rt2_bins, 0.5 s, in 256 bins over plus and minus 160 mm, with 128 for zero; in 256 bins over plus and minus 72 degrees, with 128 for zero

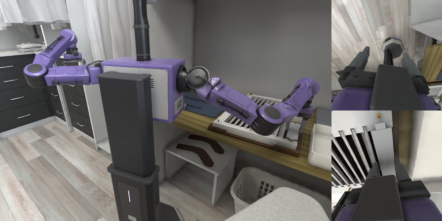R 302 -679 70, 0 0 -100, -21 -98 0, 48. L 147 536 290, 0 0 -100, 77 -64 0, 94. Base. Camera -672 -415 528, 84 37 -40, 39 -92 -2

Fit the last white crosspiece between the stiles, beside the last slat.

0 122 129 132 126 128 147 0 128 128 128 128 128 128 0 128 128 128
